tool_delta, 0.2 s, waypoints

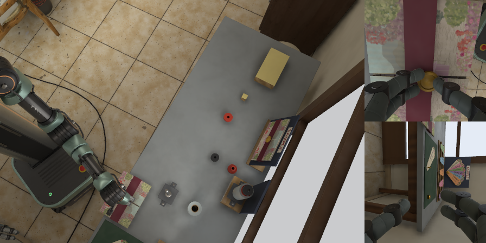R -657 1323 -71, 88 35 -31, 33 -94 -11, 40, tips 0 -29 146, 12 28 147, -12 28 147. L -242 1397 72, 0 100 0, -87 0 49, 14, tips 0 19 145, 12 -9 147, -12 -14 146. Base. Camera 2189, 1 96 28, 100 -1 0

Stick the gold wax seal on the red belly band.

R500500500500500500501t500500500i500500500m500500500 L500500499500500500496t500498500i500504498m500500500
